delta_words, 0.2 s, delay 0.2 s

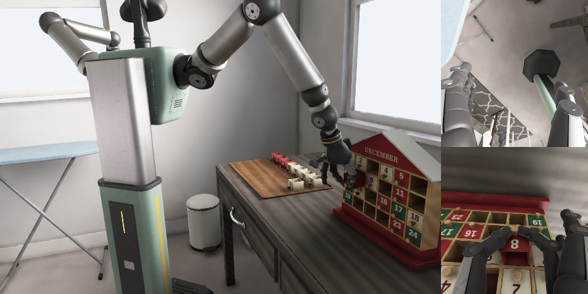R 380 364 907, 35 93 7, -37 6 93, 7, tips 0 -13 145, 23 78 145, 0 12 146, -23 77 145. L -558 105 1668, 0 100 0, 91 0 -40, 126, tips 0 76 145, 23 -74 147, 0 -74 147, -23 -74 147. Base. Camera 1303, -1 24 97, 100 5 0

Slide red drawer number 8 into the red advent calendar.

R right 9 up 9 away 10 tipnear 2 cw 5 tipleft 5 close 7t500510496i500500500m500486494r500500500 L right 1 away 1 B500500500
